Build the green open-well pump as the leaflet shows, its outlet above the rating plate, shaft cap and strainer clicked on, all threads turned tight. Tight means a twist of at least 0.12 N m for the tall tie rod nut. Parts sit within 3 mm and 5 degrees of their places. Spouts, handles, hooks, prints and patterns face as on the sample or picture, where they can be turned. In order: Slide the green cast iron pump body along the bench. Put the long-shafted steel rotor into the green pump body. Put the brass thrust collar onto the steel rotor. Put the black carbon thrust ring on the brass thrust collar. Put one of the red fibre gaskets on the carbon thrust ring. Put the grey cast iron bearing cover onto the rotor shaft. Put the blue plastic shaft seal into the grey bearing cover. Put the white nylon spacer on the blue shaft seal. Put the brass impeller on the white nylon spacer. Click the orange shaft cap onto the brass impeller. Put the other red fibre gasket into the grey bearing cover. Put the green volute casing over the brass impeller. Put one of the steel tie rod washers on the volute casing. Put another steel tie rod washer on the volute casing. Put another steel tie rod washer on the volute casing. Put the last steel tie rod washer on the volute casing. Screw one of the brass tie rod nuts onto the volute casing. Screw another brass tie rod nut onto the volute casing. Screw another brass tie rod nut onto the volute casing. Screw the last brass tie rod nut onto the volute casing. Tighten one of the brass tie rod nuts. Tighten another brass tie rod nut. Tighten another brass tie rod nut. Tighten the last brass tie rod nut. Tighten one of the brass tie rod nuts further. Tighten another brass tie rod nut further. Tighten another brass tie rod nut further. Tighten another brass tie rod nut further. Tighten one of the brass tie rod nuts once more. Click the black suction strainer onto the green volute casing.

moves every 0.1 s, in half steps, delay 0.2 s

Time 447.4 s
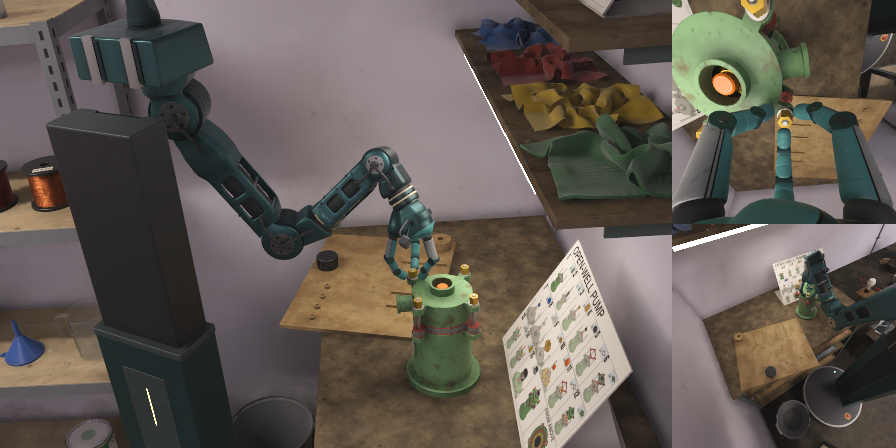C528 R523703567501600499425501566028t500478653i519511653m481511652e455684582

hold
hold
Rt500506500i495497500m504498500
hold
Rt500506500i495497500m504498500
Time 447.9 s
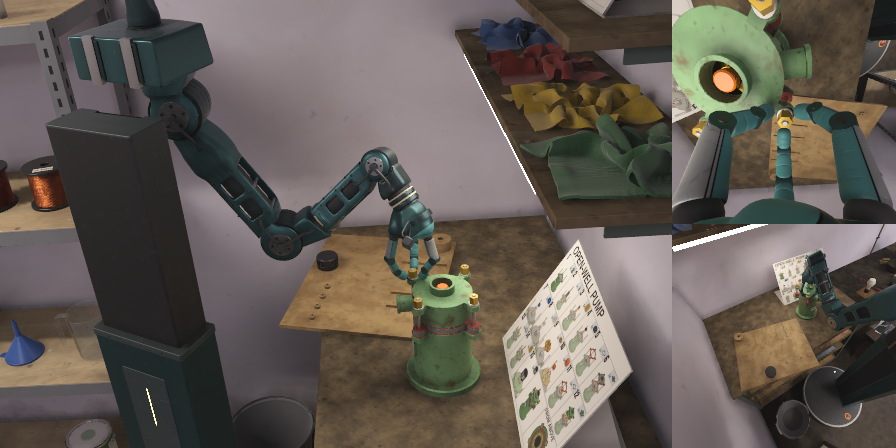C528 R523703567501600500422501563026t500479653i518511653m481511652e455684582

Rt500506500i495497500m504498500
Rt500506500i495497500m504498500
Rt500501499i499499499m504497500
Rt500500499m505497500
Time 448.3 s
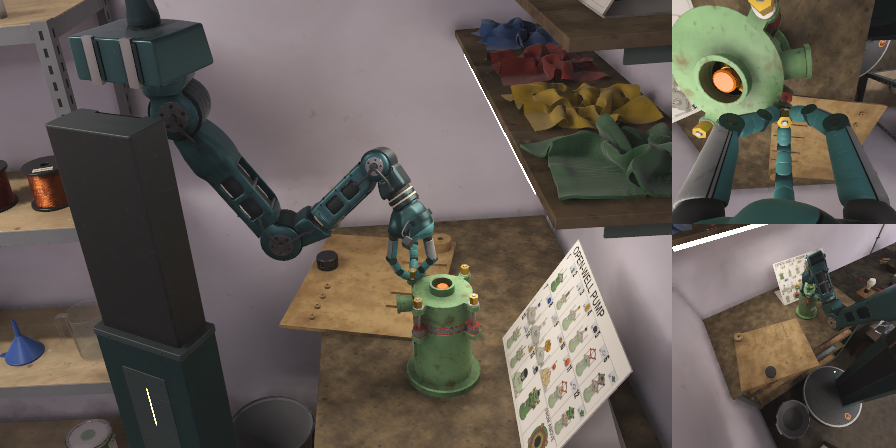C528 R523703567501600500423501563014t500486653i514508654m486508653e455684582

Rt500509496i489494494m508495495
Rt500521489i474485484m521488485
Rt500525485i469482477m526485479
Rt500523486i471483479m525486481
Rt500522488i473484481m524486483
Rm523487483
Rt500521488i474484481
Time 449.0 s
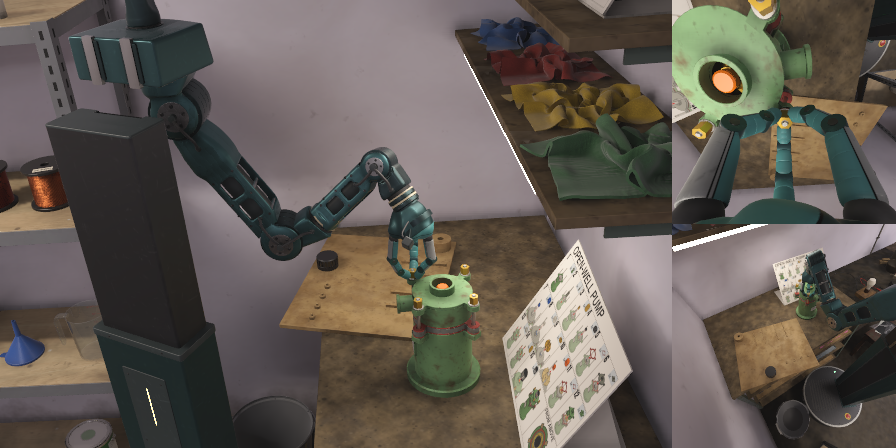C528 R523703567501600500423501563010t500488652i512507653m489507652e455684582

Ri474485482m522487484
R500500500500508500500t500520489i475485483m521488485
R500500500501522501500i476485483
R500500500501526501500t500519489i476485484
R500500500500516500500t500520489i475485483m522487485
Rt500522487i472483480m525486482
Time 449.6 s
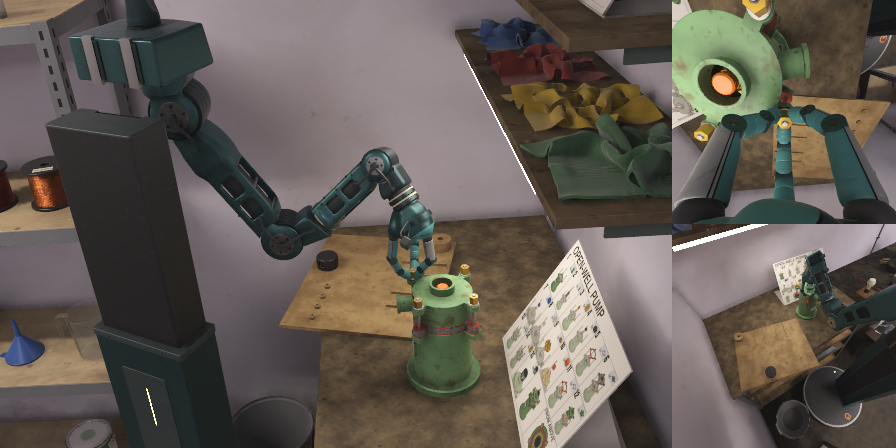C528 R523703567501600500427500568010t500488653i512507653m489507652e456683582

Rt500525485i470482477m527484479
Rt500525484i469481475m528484477
Ri469481476m528484478
Rt500525485i469481476
R500498500500498500500t500513493i483490490m515491490
R500498500500494500500t500500501i499500500m501500500
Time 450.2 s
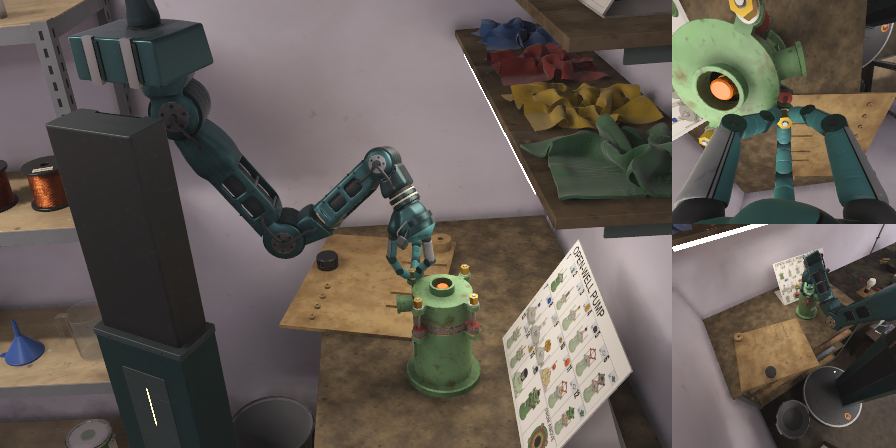C528 R523703567501600500431501573010t500488652i512507653m489507652e456683583

R500500500500490500500t500499500i501500500m499500500
R500500500500490500500t500499500i501501500m499501500
R499500501500490500500t500498499i501501499m499501499
R500500500500492500500t500498499i502501499m498501499
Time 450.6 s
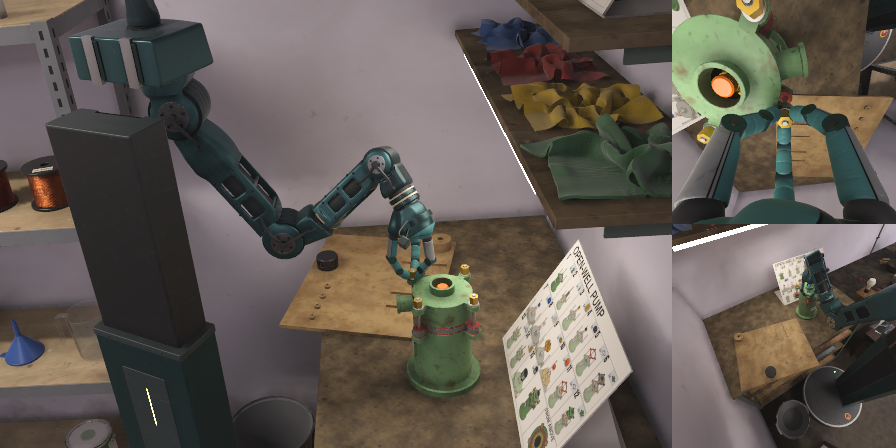C528 R523703567501600500428501569014t500486653i514508653m487508653e456683583

R500494500500494500500t500493499i505503499m495503500
R500484500i504502500
R499472501t500496500
R500462500
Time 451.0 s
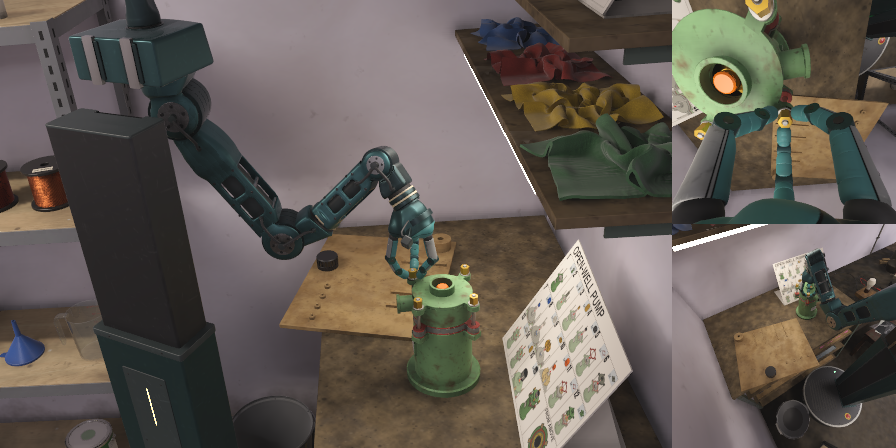C528 R523702567500600500424500565022t500481652i517510652m484510652e456683582

R501466501
hold
hold
hold
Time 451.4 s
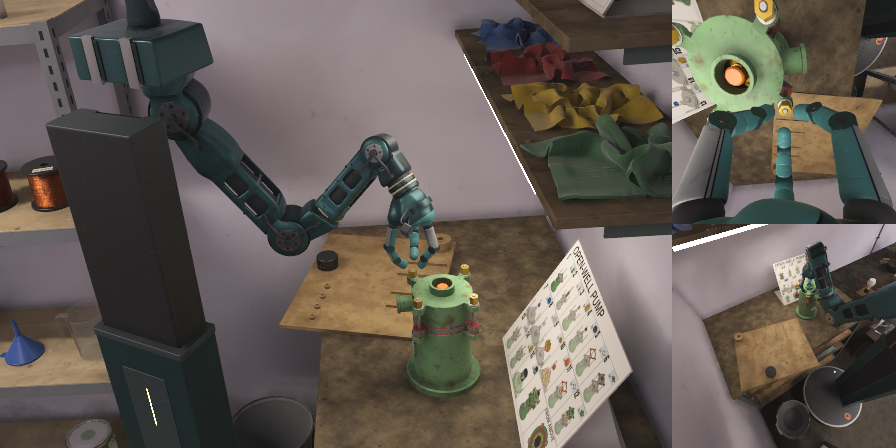C528 R523695567501600500424501565026t500479652i519511652m481511652e459681582

R493492513t500494500i505503500m495503500
R486486528500496500500t500488500i510506500m490506500
R475492554500494500500t500484500i514508500m486508500
R464504574500492500500t500483500i515509500m485509500
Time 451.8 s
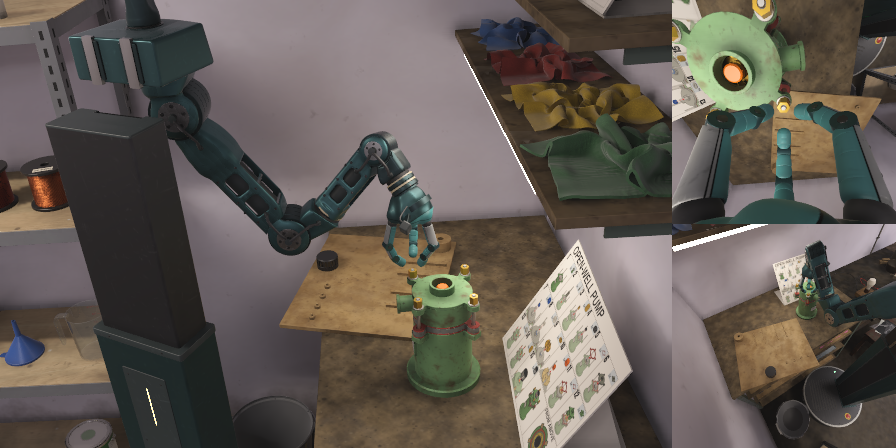C528 R522694569501600500424500565032t500475652i521512653m479512652e459681582

R456514589501490501500t500488500i512507500m488507500
R454520595501488501500t500493500
R452526596500488500500
R454528595500488500500
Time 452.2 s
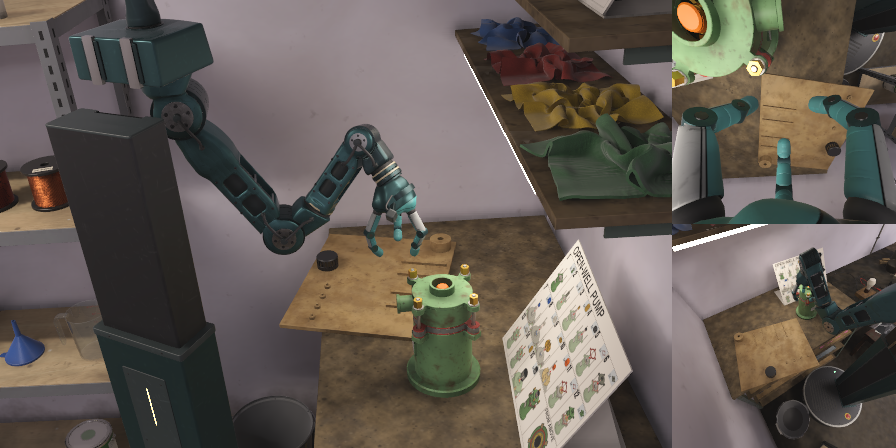C528 R514695585501600500420500560070t500456652i537522653m463521652e454684589

R454530595501488501500
R454530595501490501500
R455532594501490501500
R457532595501488501500
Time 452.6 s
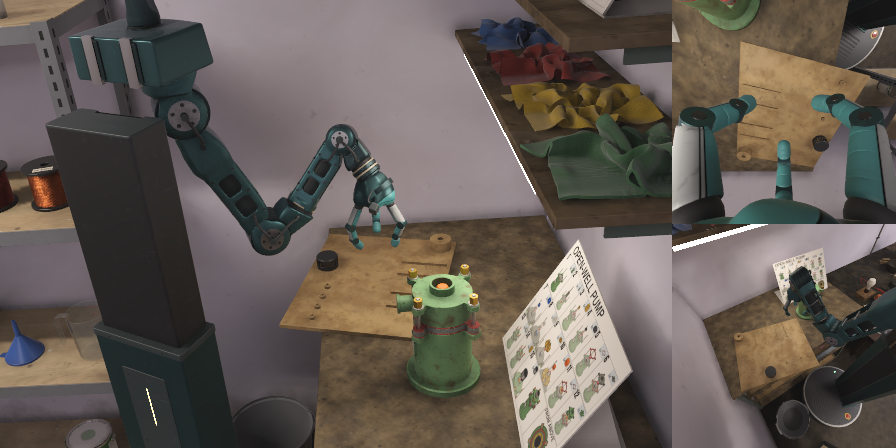C528 R504701605501600500415501552074t500455652i539523653m461523652e444688596

R455536594501488501500
R455536594501490501500
R455538594501490501500
R457538592500488500500
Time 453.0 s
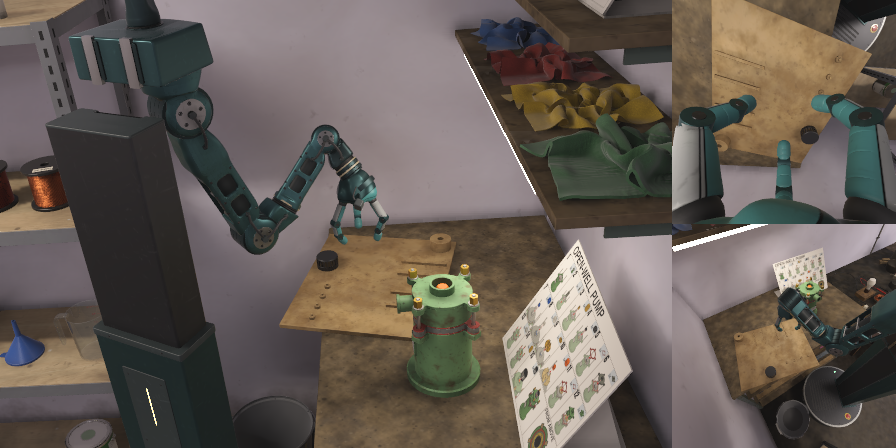C528 R493710627500600500411500545074t500455652i539523653m461523652e435690602

R456540589500488500500
R456544589501490501500
R458548591501490501500
R458550588501490501500
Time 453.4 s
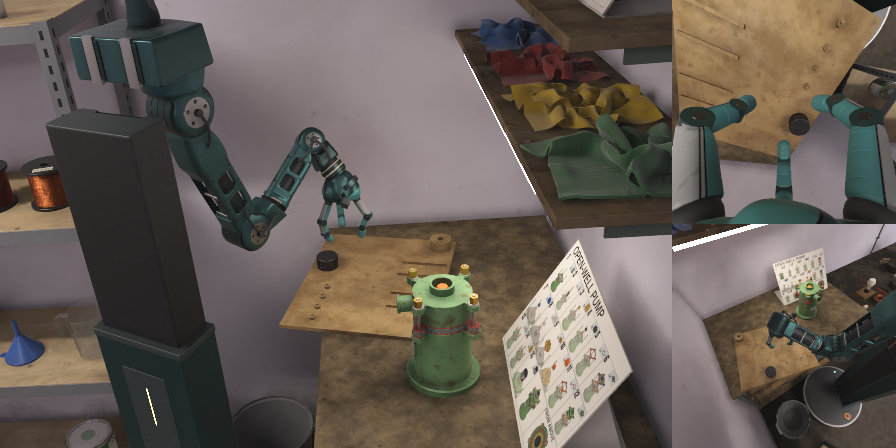C528 R485717643500600499408500538074t500455652i539523653m461523652e431691606

R461558582503490500500
R464566577503490500500
R471570561501492501500
R479570544
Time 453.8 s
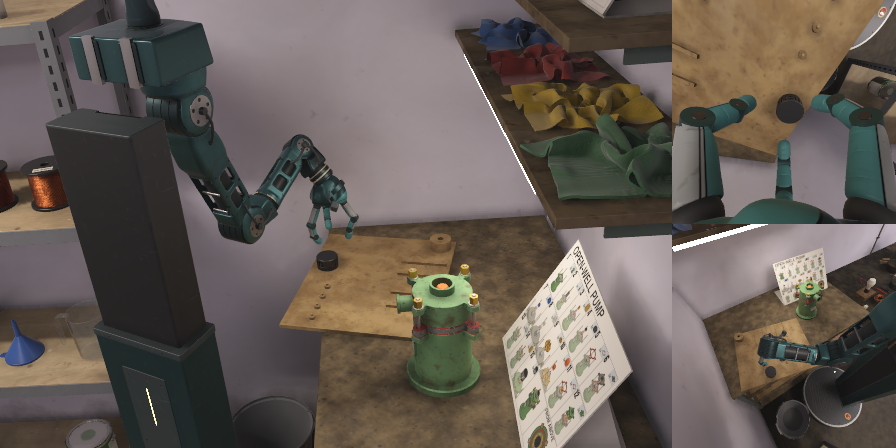C528 R476729661500600500405500532074t500455652i539523653m461523652e428689611

R487560524501498499500
R496544510501498499500
R500522500
hold
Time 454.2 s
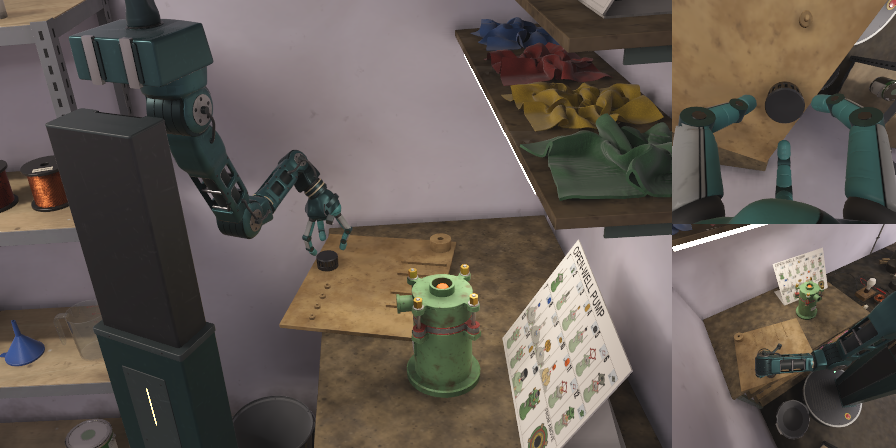C528 R472742669500600500404500528074t500455652i539523653m461523652e427688615

R500500500
hold
hold
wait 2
R499514499
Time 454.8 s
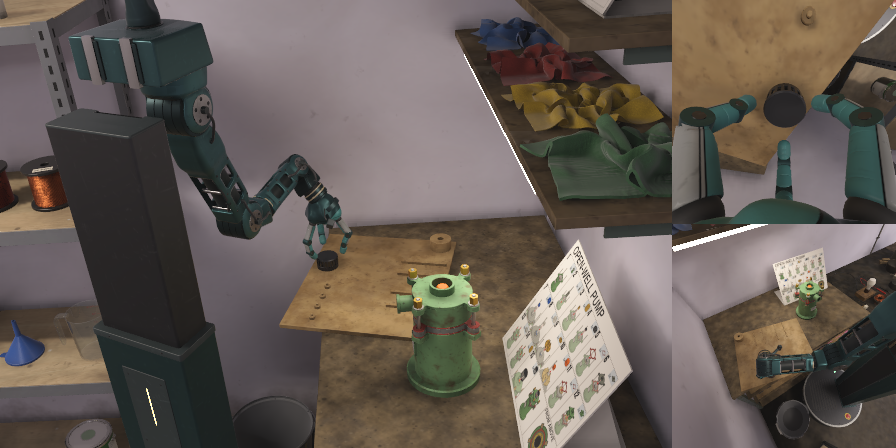C528 R472744669500600500404500528074t500455652i539523653m461523652e426689615

R497530497
R497536497
R500530500
R501520501
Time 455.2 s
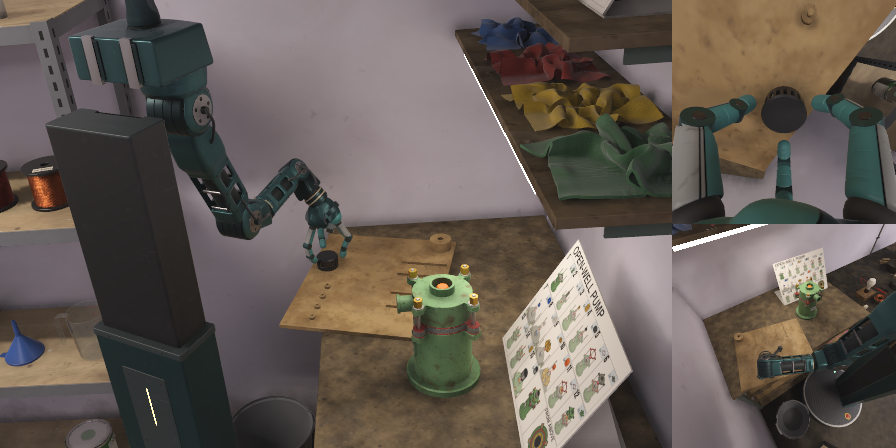C528 R472748669500600500404500528074t500455652i539523653m461523652e426689615

R500512500
hold
hold
hold
